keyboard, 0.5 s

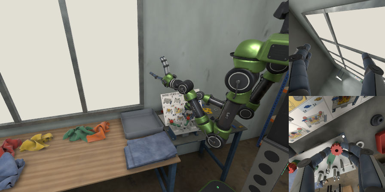R 390 816 1165, 2 100 -1, 100 -2 -7, 23, tips 0 -22 144, 12 18 146, -12 18 146. L 80 293 999, -58 -62 53, -46 79 41, 126, tips 0 75 145, 12 -74 147, -12 -74 147. Base. Camera 924, 0 45 89, 100 1 0

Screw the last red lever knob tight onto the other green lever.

R> d1 q32 z8 thumb 0 -15 4 index 0 11 3 middle 0 12 3
